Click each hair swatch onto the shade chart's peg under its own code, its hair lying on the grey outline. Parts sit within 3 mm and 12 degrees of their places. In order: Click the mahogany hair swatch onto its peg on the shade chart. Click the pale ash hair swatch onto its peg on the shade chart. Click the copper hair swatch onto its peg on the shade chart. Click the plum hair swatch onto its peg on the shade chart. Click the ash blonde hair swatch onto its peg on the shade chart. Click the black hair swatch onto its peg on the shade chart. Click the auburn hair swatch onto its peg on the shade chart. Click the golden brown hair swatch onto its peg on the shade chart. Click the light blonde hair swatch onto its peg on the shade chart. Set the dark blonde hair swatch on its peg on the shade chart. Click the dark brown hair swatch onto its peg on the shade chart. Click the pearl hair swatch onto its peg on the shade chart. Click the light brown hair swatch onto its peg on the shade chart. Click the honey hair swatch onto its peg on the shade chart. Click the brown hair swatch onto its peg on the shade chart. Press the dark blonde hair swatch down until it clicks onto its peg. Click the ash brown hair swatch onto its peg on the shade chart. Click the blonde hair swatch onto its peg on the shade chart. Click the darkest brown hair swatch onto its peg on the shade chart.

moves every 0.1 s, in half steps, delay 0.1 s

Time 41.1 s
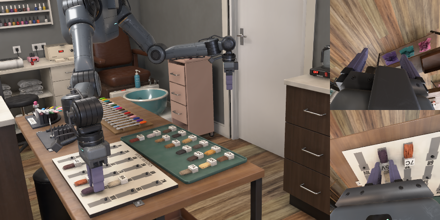C518 R443624474500600500452500588025e425571561 L574617701500600500485500401094e487572724

R502530501
hold
R501516503
R502500501
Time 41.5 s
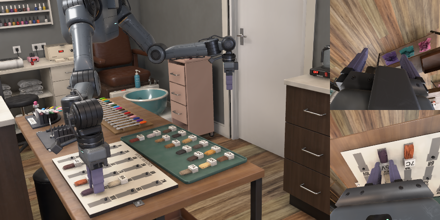C518 R443624474500600500452499588025e425571561 L574618701500600500485500401094e487572724

R500496500
hold
hold
hold
